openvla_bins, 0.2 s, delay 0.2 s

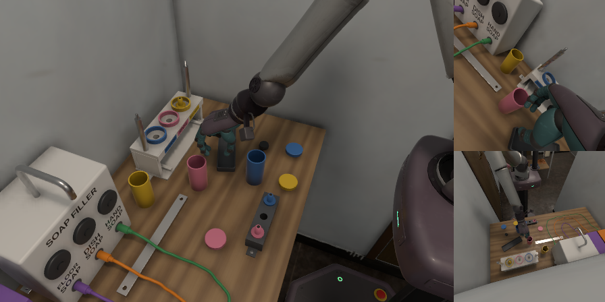R -26 -1 822, 2 64 77, -98 -13 13, 36, tips 15 21 124, 24 73 125, 6 73 125, -10 40 66, -21 39 60. Base. Camera 735, 0 -68 -73

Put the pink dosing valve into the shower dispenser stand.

146 156 108 126 130 130 97 128 128 128 128 128 128 128 128 128 128 128 128 128 128 128 128 128 128
